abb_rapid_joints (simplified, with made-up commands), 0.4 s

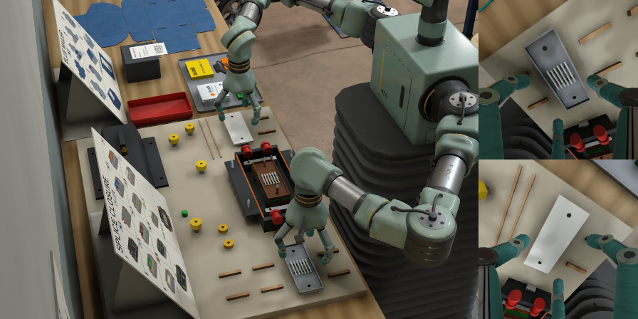R joints 101 58 -105 119 -118 98 31, 424 -284 79, 0 0 -100, -100 0 0, 90, tips 0 -53 147, 46 27 147, -46 27 146. L joints 83 57 -81 120 -130 115 24, 423 276 82, 0 -1 -100, 100 0 0, 90, tips 0 53 147, 46 -26 146, -46 -27 147. Torso joints 318. Base. Camera 851 1388 1291, -19 -76 -62, -96 26 -2
T_ROB_R: MoveAbsJ [100.7,57.7,-105.3,119.0,-118.0,97.9,30.6], v10, fine, tool0;
T_ROB_R: g_MoveTo 90.1;
T_ROB_R: Set_thumb [0.0,-53.0,146.8];
T_ROB_R: Set_index [45.9,26.6,146.6];
T_ROB_R: Set_middle [-46.0,26.8,146.4];
T_ROB_L: MoveAbsJ [83.0,57.1,-81.2,119.5,-130.2,115.4,23.8], v10, fine, tool0;
T_ROB_L: g_MoveTo 90.1;
T_ROB_L: Set_thumb [0.0,53.5,146.7];
T_ROB_L: Set_index [45.8,-26.2,146.1];
T_ROB_L: Set_middle [-45.6,-26.7,146.9];
Set_torso [318.0];
Set_base [0.0,0.0,0.0];

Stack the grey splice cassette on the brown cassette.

T_ROB_R: MoveAbsJ [100.7,57.6,-105.3,119.0,-118.1,98.0,30.6], v10, fine, tool0;
T_ROB_R: g_MoveTo 90.6;
T_ROB_R: Set_thumb [0.0,-52.8,146.8];
T_ROB_R: Set_index [46.0,26.8,146.6];
T_ROB_R: Set_middle [-46.8,27.2,146.4];
T_ROB_L: MoveAbsJ [82.7,58.5,-81.6,119.1,-130.5,114.7,22.3], v30, fine, tool0;
T_ROB_L: Set_thumb [0.0,53.2,146.7];
T_ROB_L: Set_index [45.5,-26.8,146.0];
